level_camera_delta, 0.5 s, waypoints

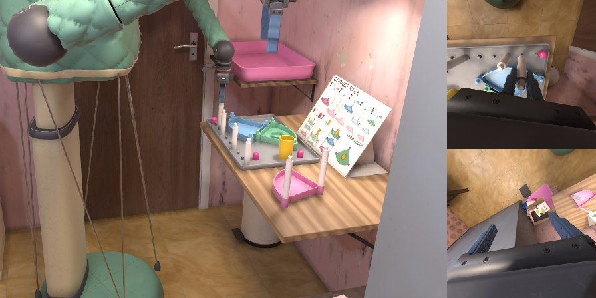R 105 249 1073, 0 100 0, -3 0 100, 110. L 32 765 2156, 0 100 0, -5 0 100, 21. Base. Camera 1712, 2 42 91, 100 -5 0

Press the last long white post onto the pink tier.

R501501499 L577435443500500500479 B500500500
